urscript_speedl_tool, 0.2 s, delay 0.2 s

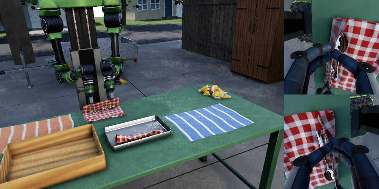R -377 605 1321, -9 97 22, -32 -24 92, 0, tips 0 -5 145, 12 4 147, -12 4 147. L -249 598 1370, -9 97 22, 37 24 -90, 0, tips 0 6 142, 12 -6 145, -12 -5 145. Base. Camera 673, -2 39 92, 100 5 0

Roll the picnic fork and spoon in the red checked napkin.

speedl(in_tool([0.000, 0.000, 0.000, 0.00, 0.00, 0.00]), a=5) # right
rq_move(255) # right
set_thumb([0.000, 0.000, 0.000]) # right
set_index([0.000, 0.000, 0.000]) # right
set_middle([0.000, 0.000, 0.000]) # right
speedl(in_tool([0.000, 0.000, 0.000, 0.00, 0.00, 0.00]), a=5) # left
rq_move(255) # left
set_thumb([0.000, 0.000, 0.000]) # left
set_index([0.000, 0.000, 0.000]) # left
set_middle([0.000, 0.000, 0.000]) # left
set_base([0.000, 0.000, 0.00])
